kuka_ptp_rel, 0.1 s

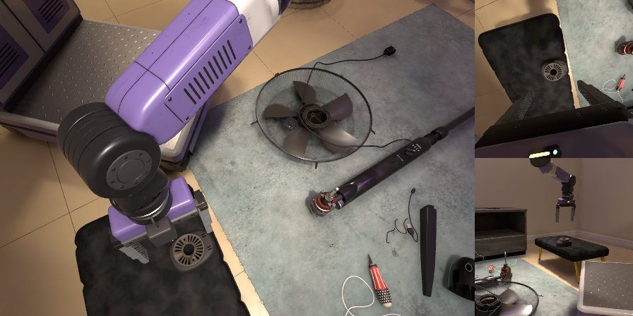R joints 22 63 105 88 -53 -70 -70, 512 -504 391, 9 -16 -98, 77 64 -3, 110. Torso joints 114. Camera 642 -551 872, -12 43 -89, 97 24 -1

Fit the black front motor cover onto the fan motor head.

PTP_REL {A1 0.05, A2 0.01, A3 0.07, A4 -0.12, A5 -0.03, A6 0.12, A7 0.01}
SET_torso({t1 -8.8})
